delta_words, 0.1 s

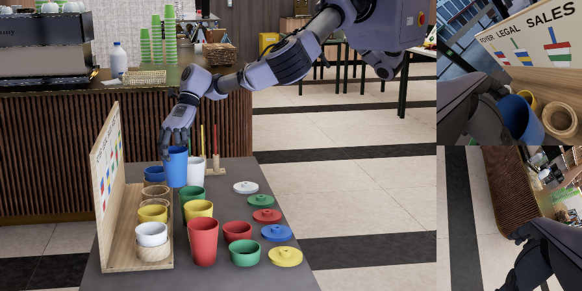R 410 335 2169, 28 95 14, -70 10 71, 96, tips 15 -12 123, 26 105 124, 5 106 125, -16 106 122, -40 102 103. L -136 450 1379, 0 100 0, 49 0 87, 71, tips 15 -4 124, 24 -89 126, 5 -90 125, -12 -41 57, -27 -39 52. Base. Camera 670, -1 30 95, 100 2 0

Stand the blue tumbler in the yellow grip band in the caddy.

R right 0 tipaway 0 L left 26 down 6 near 40 ccw 6 close 14t501489500i499507500m500504500r500500500l500500500 B500500500
